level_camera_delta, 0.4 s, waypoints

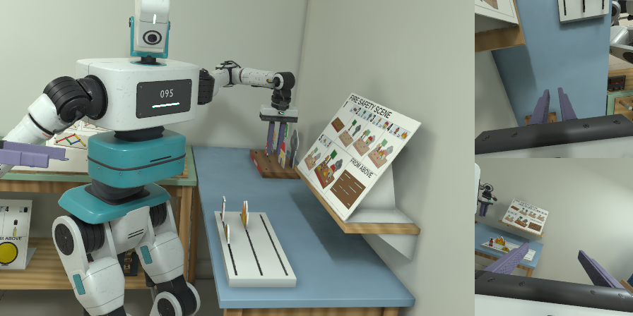R -336 295 855, 99 7 12, 13 -21 -97, 128. L 175 457 1615, -1 99 10, -99 0 -14, 23. Base. Camera 639, 3 29 96, 100 -9 0

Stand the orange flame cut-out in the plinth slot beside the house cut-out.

R500500500500500500500 L480486354510500502500 B500500500
